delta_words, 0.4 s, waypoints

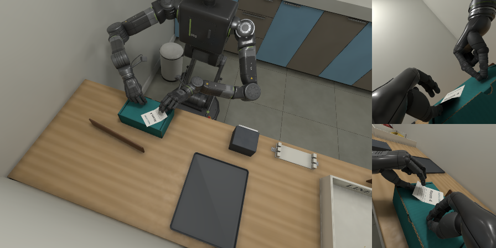R -163 824 583, 28 95 -10, 28 -18 -94, 0, tips 16 42 124, 24 51 125, 6 48 124, -10 42 60, -22 40 54. L -59 808 524, -57 55 -61, 37 84 40, 22, tips 13 -23 125, 24 -61 126, 6 -61 125, -10 -40 66, -21 -39 60. Base. Camera 1772, 6 87 48, 100 -7 0

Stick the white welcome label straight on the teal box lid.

R down 4 away 1 tipaway 0t500502499i499497499m500500501l501501499 L left 2 down 6 tipaway 1 cw 16 tipright 2 open 15t500514501m500500500r500500499l501500500 B500500500
